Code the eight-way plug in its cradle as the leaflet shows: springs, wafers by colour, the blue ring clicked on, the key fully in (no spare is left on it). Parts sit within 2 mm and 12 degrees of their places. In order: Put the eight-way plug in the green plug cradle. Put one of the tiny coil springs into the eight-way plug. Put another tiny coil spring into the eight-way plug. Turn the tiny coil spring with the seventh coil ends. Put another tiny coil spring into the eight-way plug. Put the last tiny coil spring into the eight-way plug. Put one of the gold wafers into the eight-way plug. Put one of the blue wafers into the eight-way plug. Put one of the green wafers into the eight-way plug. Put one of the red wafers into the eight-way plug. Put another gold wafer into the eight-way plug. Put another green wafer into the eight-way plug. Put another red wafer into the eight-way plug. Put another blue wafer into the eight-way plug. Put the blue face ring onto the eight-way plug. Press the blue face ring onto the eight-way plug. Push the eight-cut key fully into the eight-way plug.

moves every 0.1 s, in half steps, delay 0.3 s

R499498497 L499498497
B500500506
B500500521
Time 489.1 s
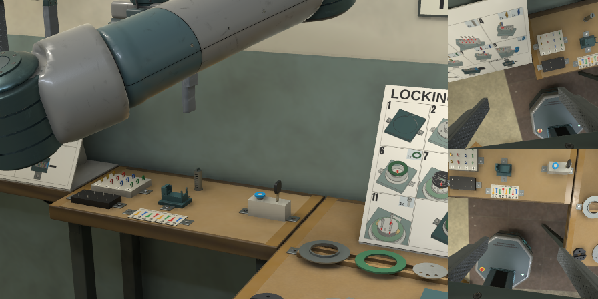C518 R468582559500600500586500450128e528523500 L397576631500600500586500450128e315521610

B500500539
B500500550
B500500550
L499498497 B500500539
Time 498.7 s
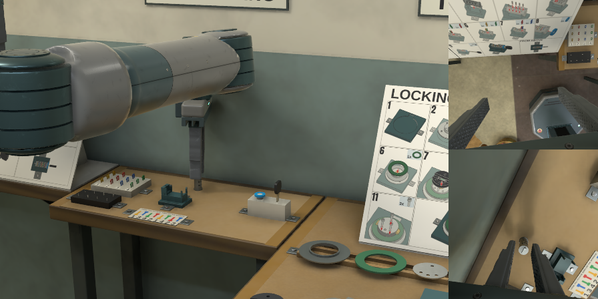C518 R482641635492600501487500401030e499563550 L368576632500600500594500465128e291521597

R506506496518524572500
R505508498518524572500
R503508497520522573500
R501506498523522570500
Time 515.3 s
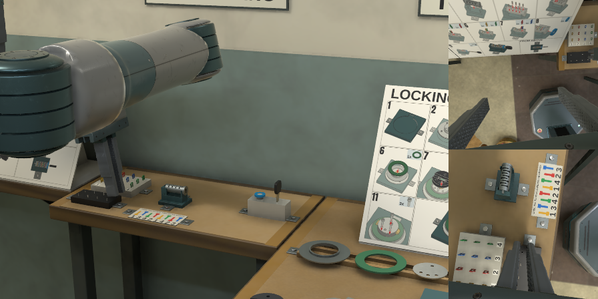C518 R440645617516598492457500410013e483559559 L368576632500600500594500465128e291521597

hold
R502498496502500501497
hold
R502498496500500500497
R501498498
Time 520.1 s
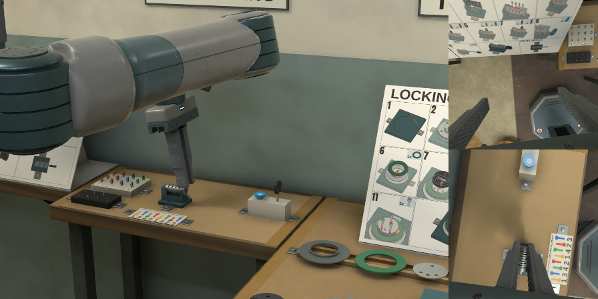C518 R477639613515599492457500410013e506553545 L368576632500600500594500465128e291521597

R419482492
R395488491
R383498491
R376506490
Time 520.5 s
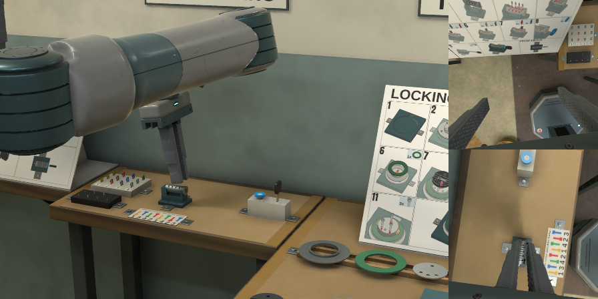C518 R470636613515599493457500410013e504552547 L368576632500600500594500465128e291521597

R379516489
R387526490
R411536491
R438540494
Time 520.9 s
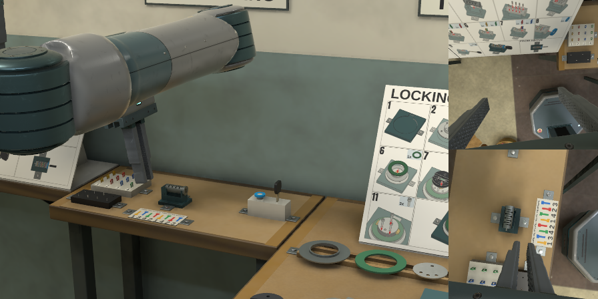C518 R450636612516599492457500410013e494553553 L368576632500600500594500465128e291521597

R467536495
R486526497
R496516498
R501508498
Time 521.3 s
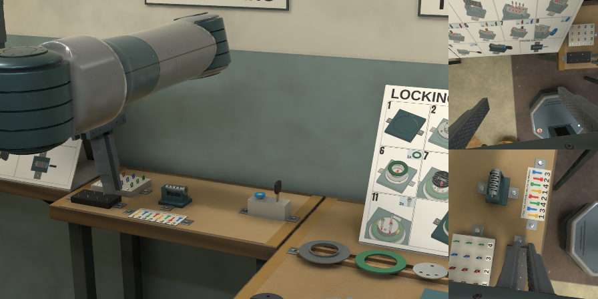C518 R438643611516598492457500410013e486557557 L368576632500600500594500465128e291521597

hold
hold
R502500496500500500497
hold
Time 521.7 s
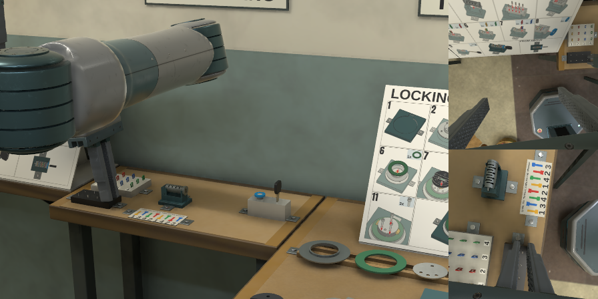C518 R437645612515599492457500410013e485558557 L368576632500600500594500465128e291521597

R501498498500500500497
R501498498
R501498498500500500497
hold
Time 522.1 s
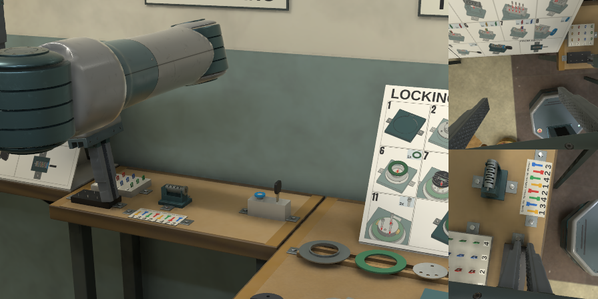C518 R437645611515599492457500410005e485559557 L368576632500600500594500465128e291521597

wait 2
R502492496
R503482497
R512466496
R529452499
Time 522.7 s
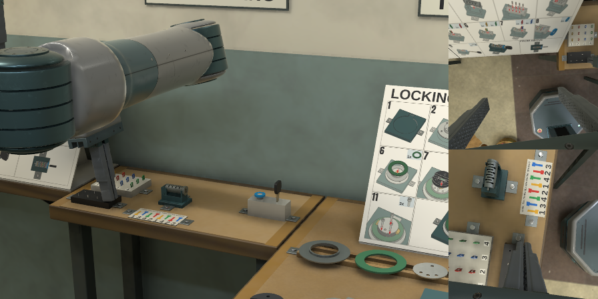C518 R437645612515598492457500410001e485559558 L368576632500600500594500465128e291521597

R559448498
R589452500
R614464497
R624476499
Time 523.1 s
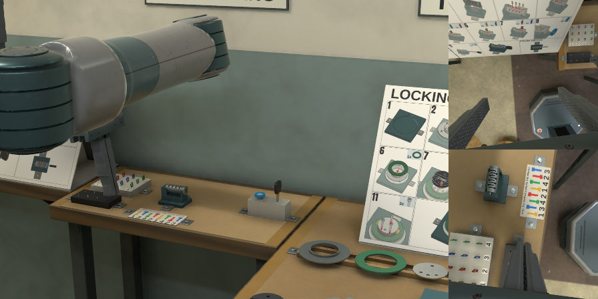C518 R440640612516598492457500410001e489555556 L368576632500600500594500465128e291521597

R626490498
R622502498
R600512498
R574520498
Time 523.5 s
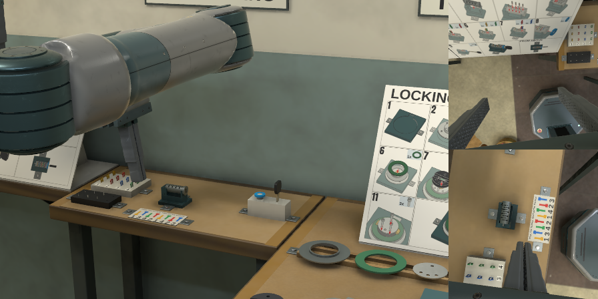C518 R458635612515599492457500410001e500552549 L368576632500600500594500465128e291521597

R542516498501500498500
R520508498
hold
hold
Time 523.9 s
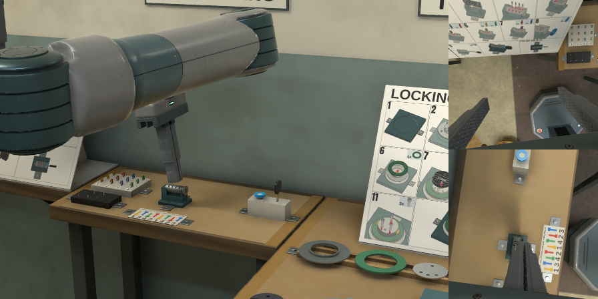C518 R474637612515599492457499410001e507553544 L368576632500600500594500465128e291521597

hold
R501502498
R501506498
R501506498
R499504497
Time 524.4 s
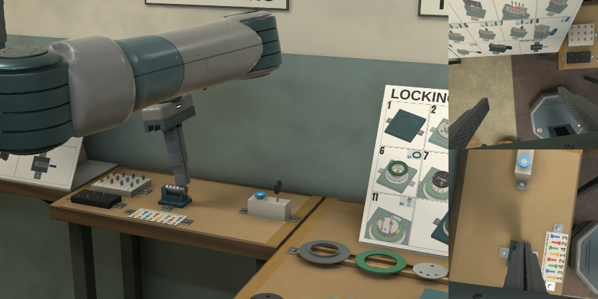C518 R475638612516598492457500410001e507554544 L368576632500600500594500465128e291521597

R498502499
R496500500
R499500502
R503500499
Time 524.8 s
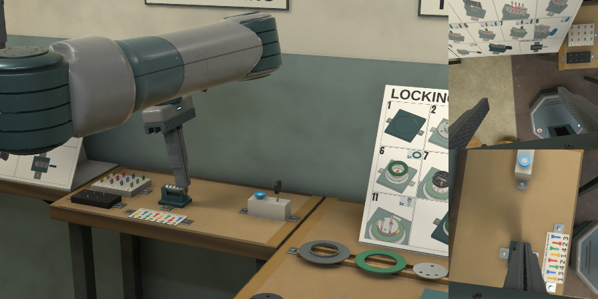C518 R475639612516598492457500410001e507554544 L368576632500600500594500465128e291521597

R503498499
R500498500
hold
hold
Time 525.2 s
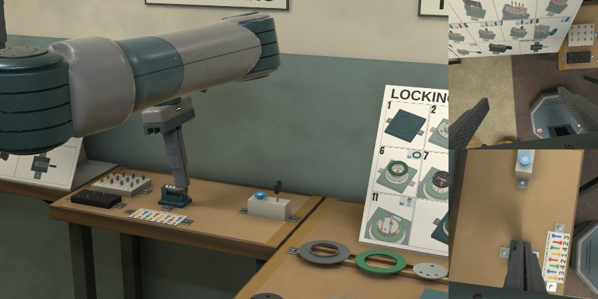C518 R475639612516598492457500410001e507554545 L368576632500600500594500465128e291521597

R500498500502500501512
hold
hold
hold
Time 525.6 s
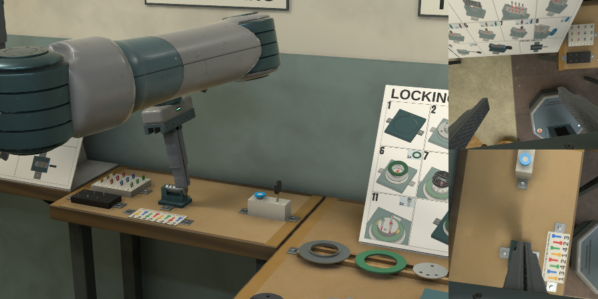C518 R475639612516598492457500410002e506554545 L368576632500600500594500465128e291521597

hold
R499492497e493492506 Le504502502
R496486498
R476480501
R448478505
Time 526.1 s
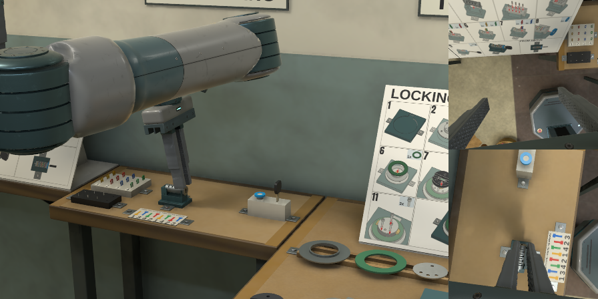C518 R475639612515599493457500410013e507554545 L368576632500600500594500465128e291521597

R416482511
R392490516
R378498519
R376506518
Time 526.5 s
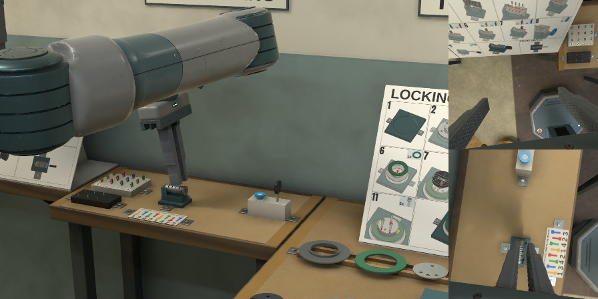C518 R470636613515599493457500410013e503552547 L368576632500600500594500465128e291521597

R377516516
R384526515
R407536511
R435540510
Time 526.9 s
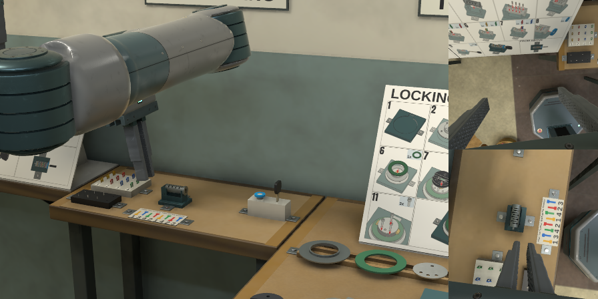C518 R451636617516598493457500410013e489553556 L368576632500600500594500465128e291521597

R464536503
R485526500
R496514498
R501510498
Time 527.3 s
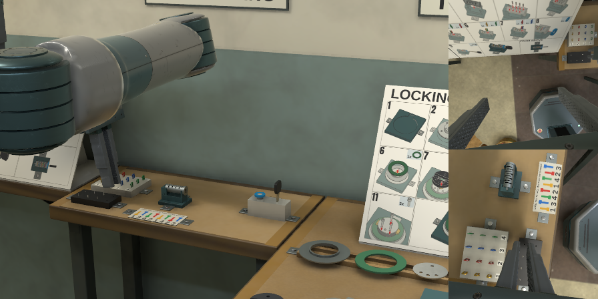C518 R436642619516598492457500410013e478558560 L368576632500600500594500465128e291521597

hold
hold
hold
R502498496500500500497
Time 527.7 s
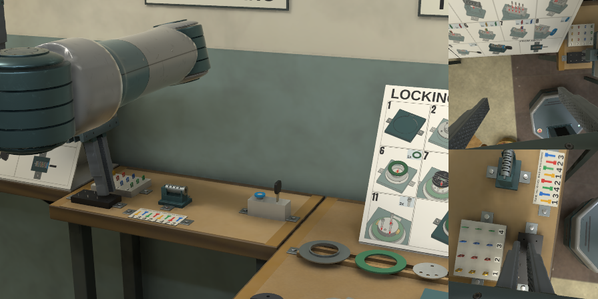C518 R434645619516599493457500410013e478559561 L368576632500600500594500465128e291521597

hold
R502498496500500500497
hold
R503498499500500500497
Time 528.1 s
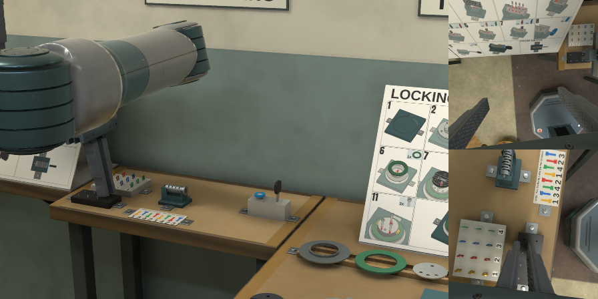C518 R434645619516599493457500410010e478559561 L368576632500600500594500465128e291521597

hold
hold
hold
hold
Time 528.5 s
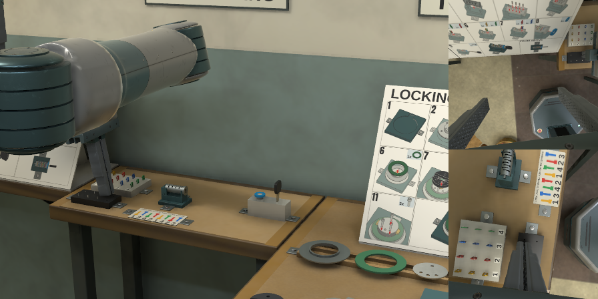C518 R434646619516599493457500410001e478560561 L368576632500600500594500465128e291521597

hold
R499490497
R502482496
R515464495
R534452492
R567448491
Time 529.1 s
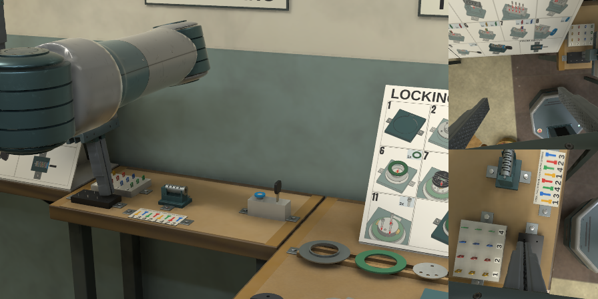C518 R434645619516598493457500410001e478559561 L368576632500600500594500465128e291521597

R597452486
R621464485
R632476483
R634490484
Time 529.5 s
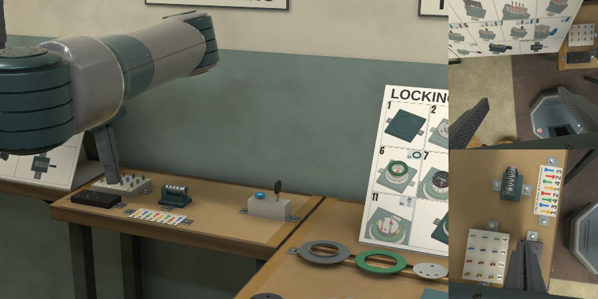C518 R443637618516599493457500410001e485554558 L368576632500600500594500465128e291521597

R629500482
R607512486
R581520488
R549518492
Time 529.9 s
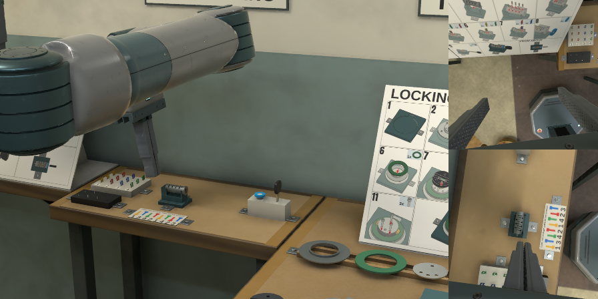C518 R465635616515599493457500410001e500552550 L368576632500600500594500465128e291521597

hold
hold
hold
hold
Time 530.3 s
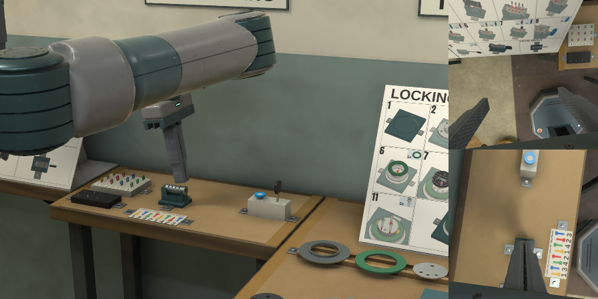C518 R476638615515599493457500410001e505554546 L368576632500600500594500465128e291521597

R501502498
R501504498
R501506498
R499504497
R496502498
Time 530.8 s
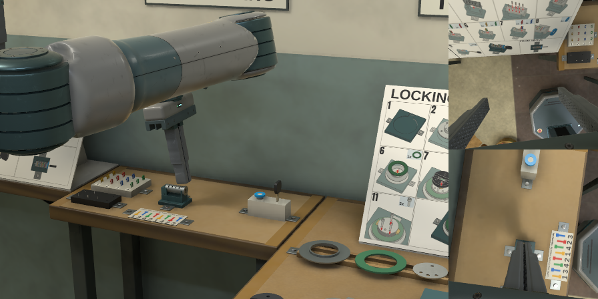C518 R476638615516599493457500410001e505554546 L368576632500600500594500465128e291521597

R494500498
R498500495
hold
hold
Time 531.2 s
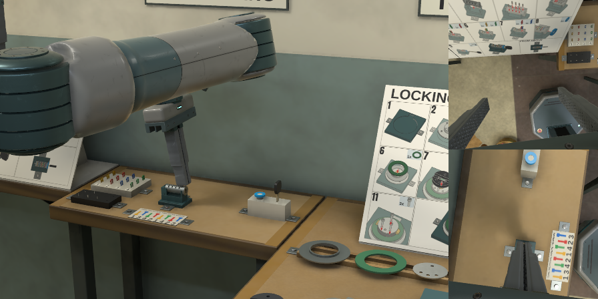C518 R475639615516599493457500410001e505555546 L368576632500600500594500465128e291521597

R500498496
hold
hold
R499500497500498500512
hold
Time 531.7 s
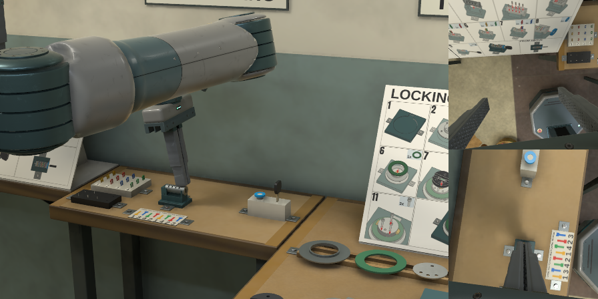C518 R475639614516599493457500410001e505555546 L368576632500600500594500465128e291521597

hold
hold
R499494497
R499488497
R486482497
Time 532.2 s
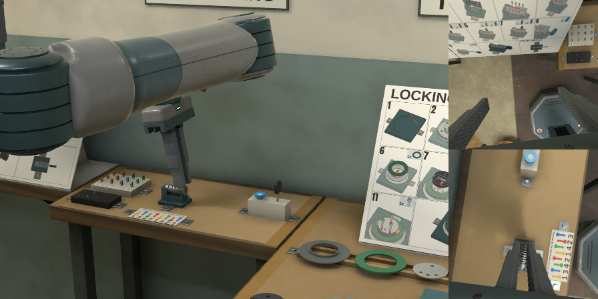C518 R475639614516598493458500409013e505555546 L368576632500600500594500465128e291521597

R462478497e479486515
R428480496
R398484497
R379494495
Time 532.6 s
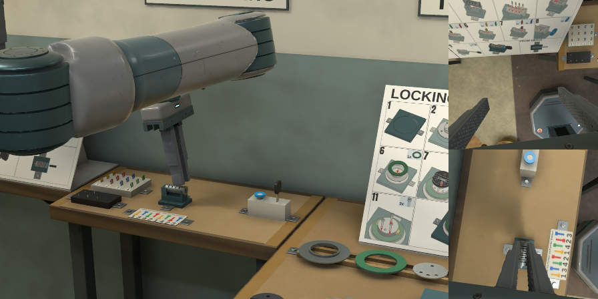C518 R473637614516599493457500409013e504553546 L368576632500600500594500465128e291521597

R370500494
R370510494
R370520494
R388530495
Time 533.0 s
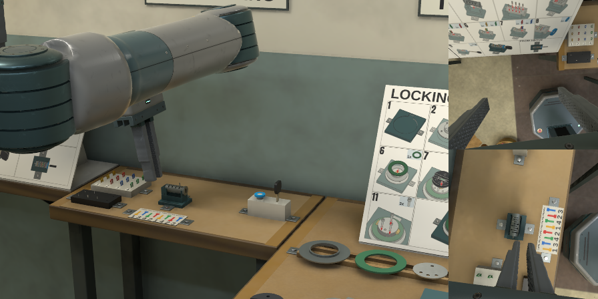C518 R457635614516598493458500409013e498552551 L368576632500600500594500465128e291520597

R413538496
R448540496
R476532496
R493520497
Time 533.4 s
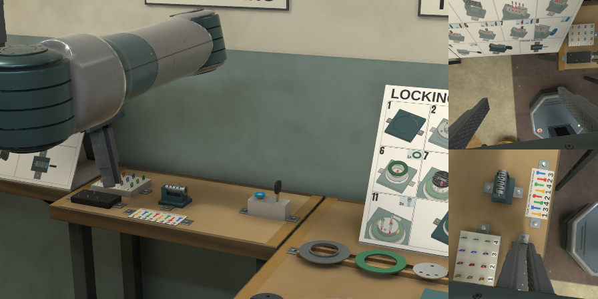C518 R435640614516598493458500409013e483556559 L368576632500600500594500465128e291520597

R499512497
R499508497
hold
R501500498
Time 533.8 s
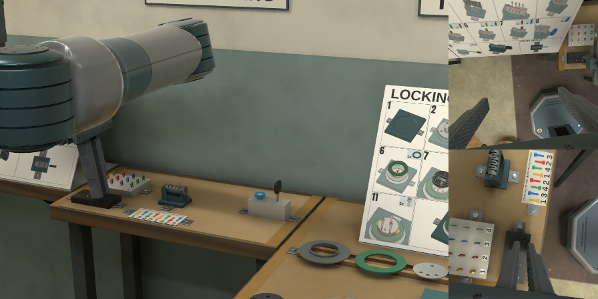C518 R432645614516598493458500409013e480559560 L368576632500600500594500465128e291520597

hold
R501498498500500500497
hold
R502498496500500500497
hold
